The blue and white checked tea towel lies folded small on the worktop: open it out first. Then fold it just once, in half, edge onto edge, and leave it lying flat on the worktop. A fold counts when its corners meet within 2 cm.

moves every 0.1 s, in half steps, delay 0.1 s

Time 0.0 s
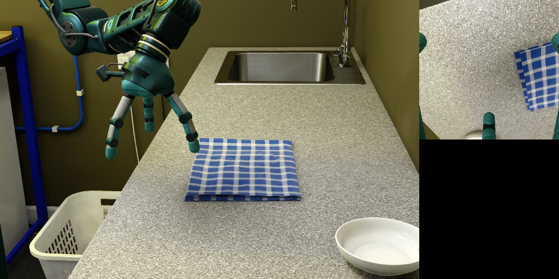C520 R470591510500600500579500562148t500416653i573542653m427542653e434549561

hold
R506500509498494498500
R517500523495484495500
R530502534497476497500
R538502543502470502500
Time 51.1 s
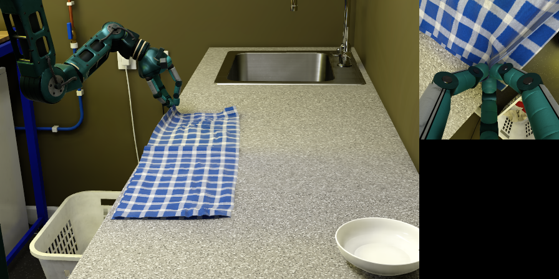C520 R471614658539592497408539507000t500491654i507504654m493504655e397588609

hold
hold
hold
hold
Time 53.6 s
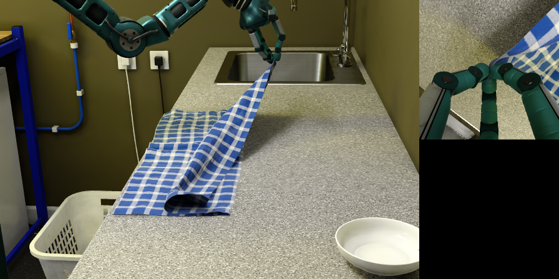C520 R540583643537593504408536515000t500491654i506504654m493504655e446563620

hold
hold
hold
R500500500
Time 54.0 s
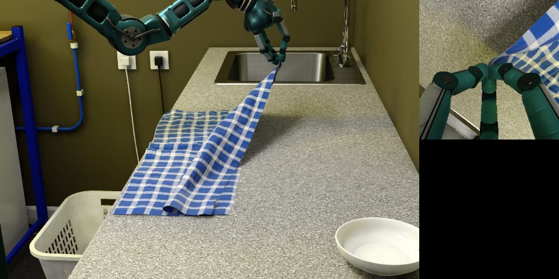C520 R541583643537593505408536515000t500491654i506504654m493504655e447562620

hold
R500502500
R500508500e502508500
R500520500e502520500
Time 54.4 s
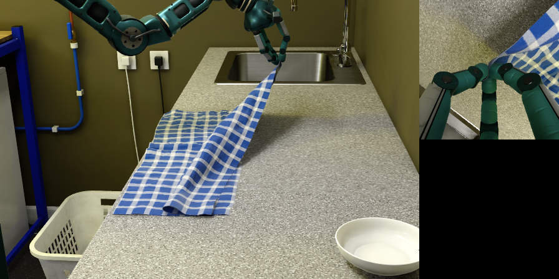C520 R541584643537593505408536515000t500491654i506504654m493504655e447562620

R500534500e502534500
R500546500e500542500
R500556500e498546498
R500550500e498544498
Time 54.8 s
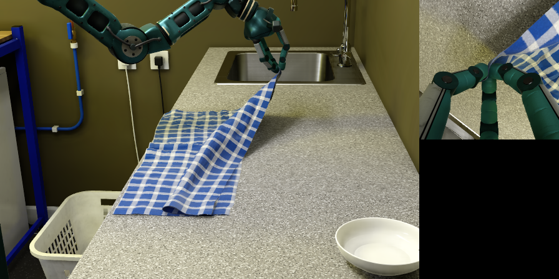C520 R541591643537593505408536515000t500491654i506504654m493504655e446569620

R500540500e502540500
R500536500e502540502
R500540500e502542500
R500542500e500542500
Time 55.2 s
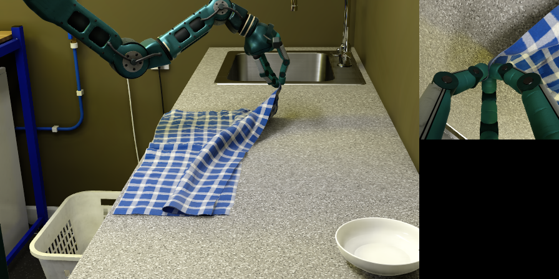C520 R541601643537593505408536515000t500491654i506504654m493504655e446580620

R500542500e500540500
R498540500e500540500
R498540500e500540500
R500540500e502540500
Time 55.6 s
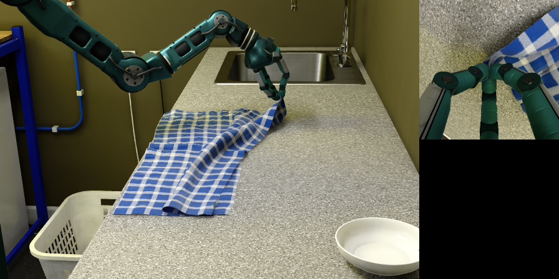C520 R541609643537593505408536515000t500491654i506504654m493504655e446586620

R500540500e502540500
R500540500e502540500
R500534500e502538502
R500526500e504534501
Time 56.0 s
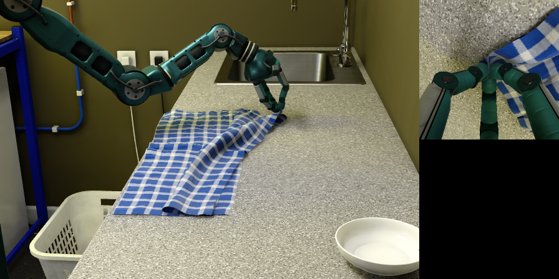C520 R541618643537593505408536515000t500491654i506504654m493504655e446595620

Re504520501
hold
hold
hold
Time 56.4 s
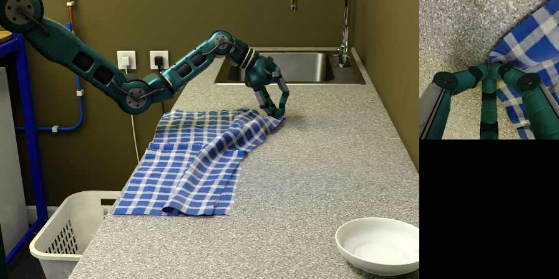C520 R541621643538593505408536515000t500491654i506504654m493504655e447599620

hold
hold
R518492506502500498500
R537482510503500495500
R554474512505500493500
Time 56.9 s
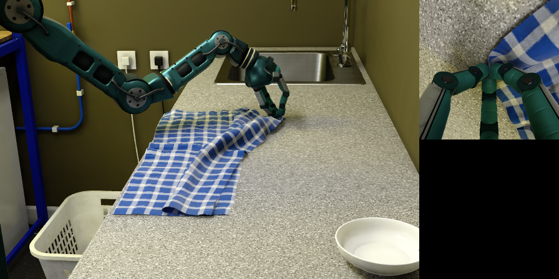C520 R542620643538592505408537515000t500491654i506504654m493504655e447599621

R563474514506500490500
R568484519508500488500
R566500520507502486500
R562518519507502486500
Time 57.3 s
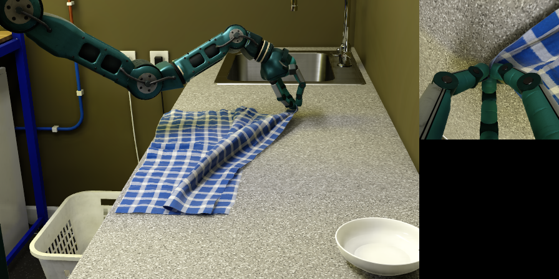C520 R557616647544589510411542517000t500491654i506504654m493504655e456587623

R554530521507502484500
R543532517507502486500
R530526514506500490500
R516514507
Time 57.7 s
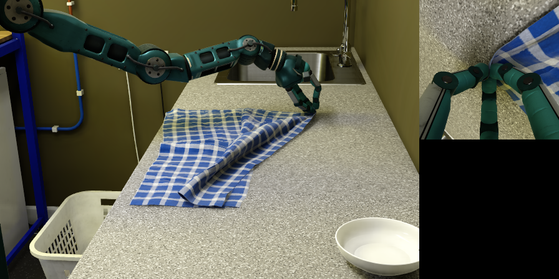C520 R568621651553584513416549521000t500491654i506504654m493504655e461578624

hold
R500500500500500498500
hold
hold
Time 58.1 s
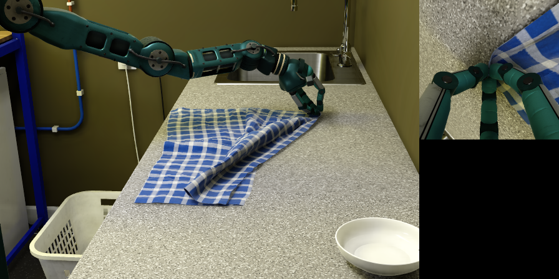C520 R569622652554583514416551521000t500491654i506504654m493504655e461577624

hold
R500500500t500516492m519489488
Rt500508494i491495492m511494491
Rt500493497i506503497m495503496
Rt500484499i516509499m485509498
Rt500482500i518510500m483510500
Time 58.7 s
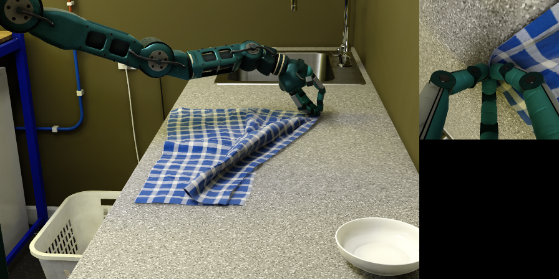C520 R569622652554583514416551521003t500489653i508504652m492505653e461577625

Ri513508501
Rt500495500m494503500
hold
Ri504502501
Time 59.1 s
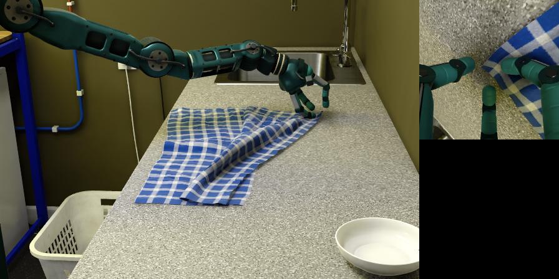C520 R569622652554583514417551521038t500472653i522513652m476514652e461577625

hold
R500500500
R498488498i504503501
R492472494
R486454485499502504500i501501500
R479448470498504511500i499499500
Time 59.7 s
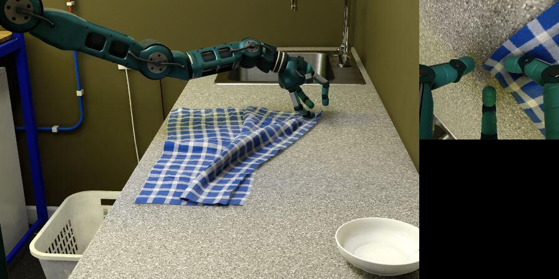C520 R568619651554583513416551521041t500472653i526515653m476514652e460579624

R470454449498508519500
R462470431496510528500
R461478421495512532500
R460482417495512534500
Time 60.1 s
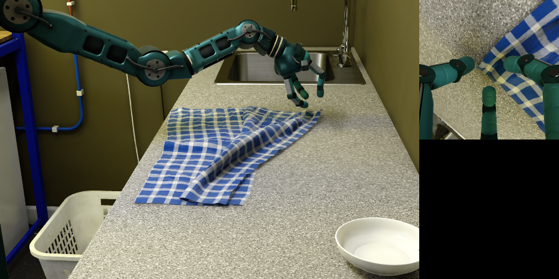C520 R562610641544589509412540525040t500472653i525514653m476514652e460582620

R460488413495514532500
R457494411496514530500
R457500409498514525500
R456508407499512521500
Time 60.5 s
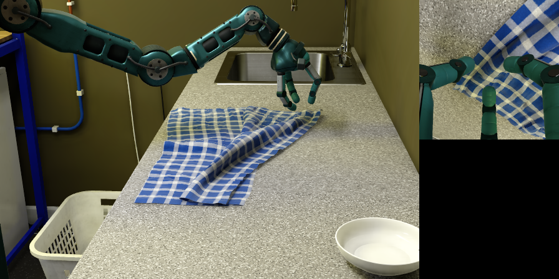C520 R553608623523597503408521532040t500472653i524514653m476514652e463580614

R456512407498512519500
R455512410498512519500
R458510415498512517500
R462510423499510515500
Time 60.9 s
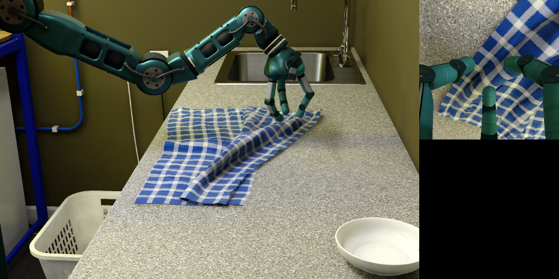C520 R542610601508600501409507541040t500472653i524514652m476514652e462584602

R469508435499508513500
R476506448498506511500
R486504473499504506500
R496502491
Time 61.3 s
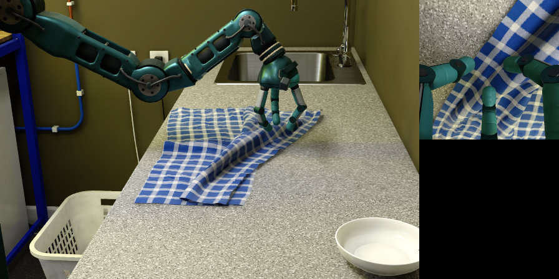C520 R536612588500600500411500546040t500472653i524514652m476514652e462586597

hold
hold
R505522497
R511544493
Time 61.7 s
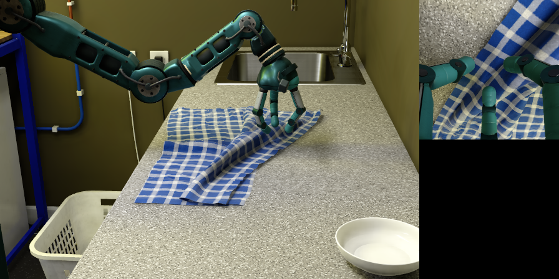C520 R535612588500600500411500547040t500472653i524514652m476514652e462586597

R511550493
R507540496
R502532498
R500526500
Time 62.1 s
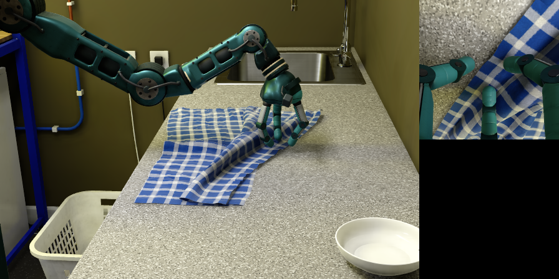C520 R537622587499600500411499546040t500472653i524514652m476514652e460588596

R500516500
R500506500
hold
hold
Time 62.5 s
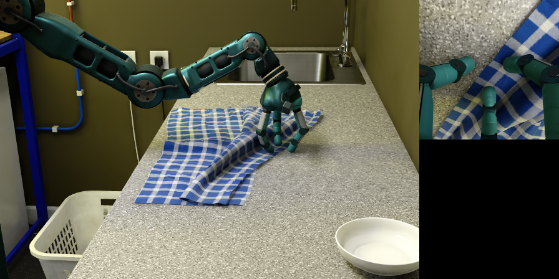C520 R537624587500600500411500547039t500472653i524514652m476514652e460589596

Rt500506499i496498500m504498500
hold
Rt500505500m504498500
Rt500504500i497498500m504498500
Rt500504500i497498500m504498500
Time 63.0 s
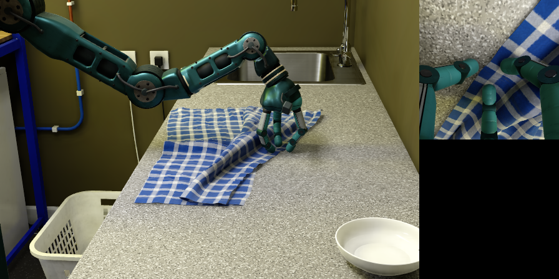C520 R537624587500600500411500547030t500478652i521512652m480512652e460589596

Rt500504500i497498500m504498500
Rt500504500i497498500m504498500
R500504500t500504501i497498501
Rt500504501i497498501m503498501
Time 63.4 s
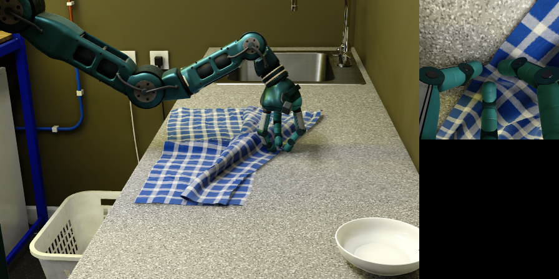C520 R537624587500600500411500547021t500482652i517510652m484509652e460589596

Rt500505500i497498501m503498501
Rt500506499i496498500m504498500
Rt500506500i496498500m505497500
Rt500505500i496498500m505497500
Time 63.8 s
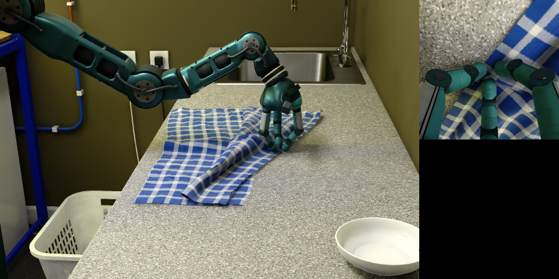C520 R537624587500600500411500547010t500489652i513507652m488507652e460589596

Rt500505500i496498500
Rt500506500i496498500m505497500
Rt500507499i495497500m501500499
Rt500502499i495497500
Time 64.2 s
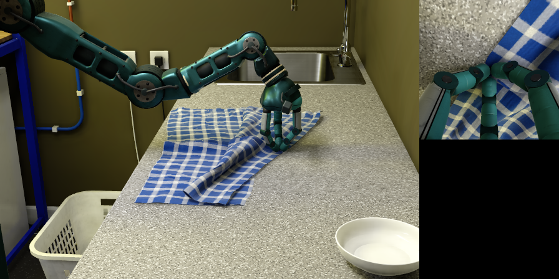C520 R537624587500600500411500546004t500492654i510506653m490506653e460589596

Rt500501498i494497499
Ri494497499m502499499
Rt500504498i498499499
Rt500508497i494496496m507496496
Rt500512494i489493492m513493492
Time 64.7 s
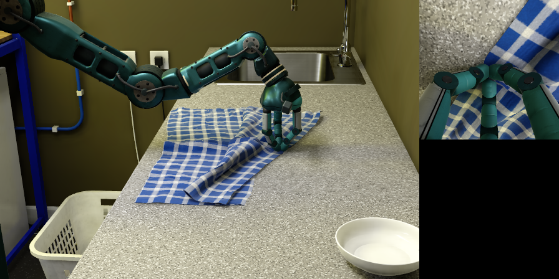C520 R537624587500600500411500547001t500493653i506503653m489506653e460589596

Rt500514493i485492490m516491491
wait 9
R504492499
R510478498
R518458496
R519446496
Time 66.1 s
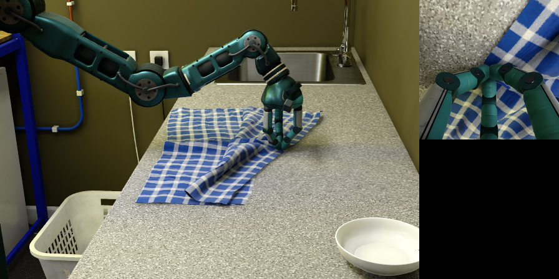C520 R538622587500600500411500547000t500494653i506503653m489506653e461587596

R519442496
R519448496
R514468497
hold
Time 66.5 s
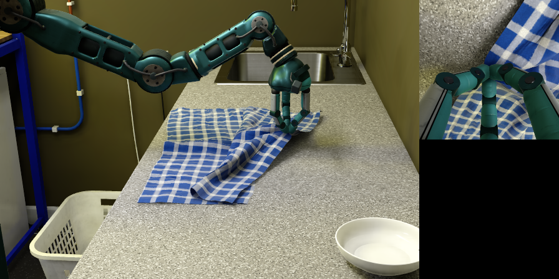C520 R542611586500600500411500546000t500494653i506503653m489506653e466578595

hold
hold
hold
R510476498499498494500
R521452493497494486500
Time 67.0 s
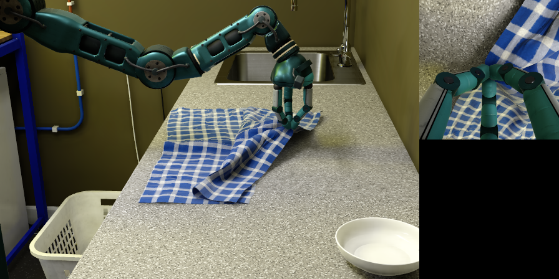C520 R543609585500600500411500546000t500494653i506503653m489506653e466577595

R530432487496490481500
R533430484497488478500
R542450484496488474500
R550482486493486471500
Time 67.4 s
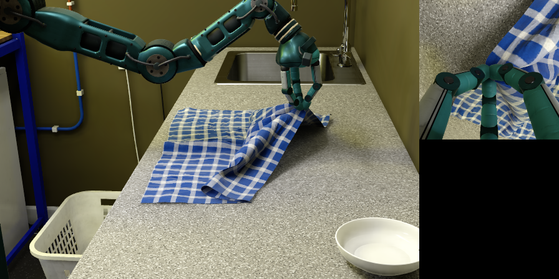C520 R550596583514599498409514540000t500494653i506503653m489506653e468573594

R551526490492488473500
R548560493493490477500
R544578496495492479500
R542578496495492479500
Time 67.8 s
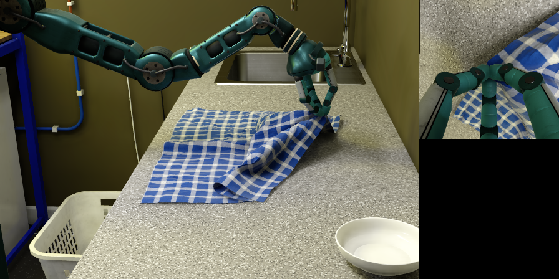C520 R561603581532595495410532531000t500494653i506503653m489506653e466577593

R540574497495492479500
R538570495493492479500
R532560497496492482500
R524544499497494488500
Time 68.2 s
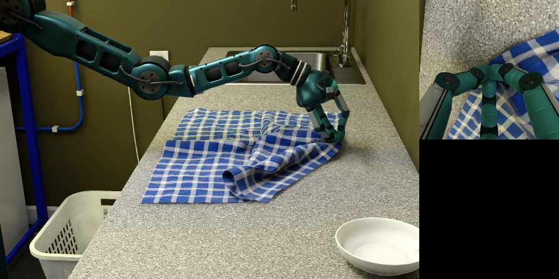C520 R571619580546588494415546524000t500494653i506503653m489506653e463583592

R514522499498498492500
hold
hold
hold
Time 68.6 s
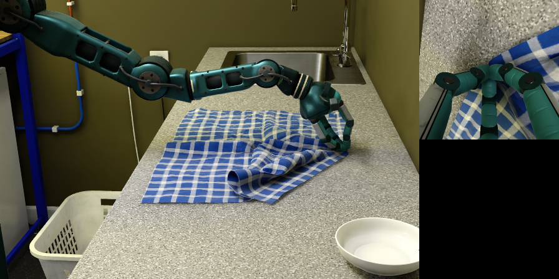C520 R573622580549587494416549523000t500494653i506503653m489506653e463582592

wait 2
Rt500508495i490494493m511494493
Rt500488500i509505500m494504499
Rt500464501i526515501m474515500
Rt500461501i531518501m468519500
Rt500475499i529517500m474515500
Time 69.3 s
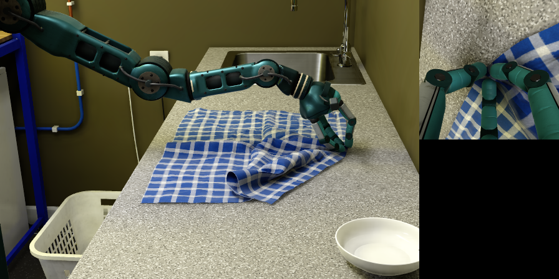C520 R573622580549587494416549523038t500470655i520512653m476514653e463582592

Rt500487498i518511499
Ri514508500
Rt500496499i512507499
Ri511506500
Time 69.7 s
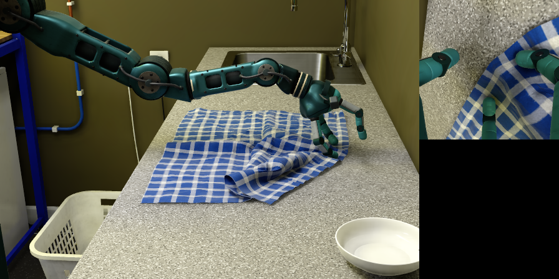C520 R573621580550586494416550522080t500451653i539523652m457525652e463582592

Ri510506500
Ri509505500
hold
R498500498i508505501
R494486499
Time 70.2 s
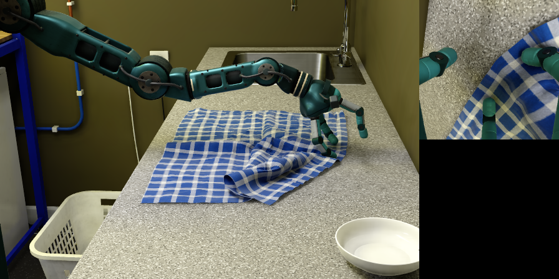C520 R573621580550587493416550522084t500450652i544526651m457525652e463582592

R484468500500500502500
R472450502501502506500i499499500
R450450507505508513500i494497500
R429458512509512521500i494496500
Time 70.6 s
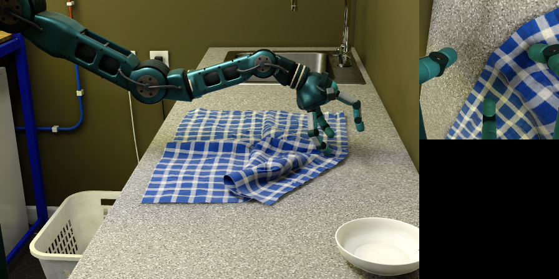C520 R569615580548588494415548523089t500450652i550529652m457525652e462585592

R412472512510516526500
R409478513509518531500
R405484514509518531500
R402486512509518531500
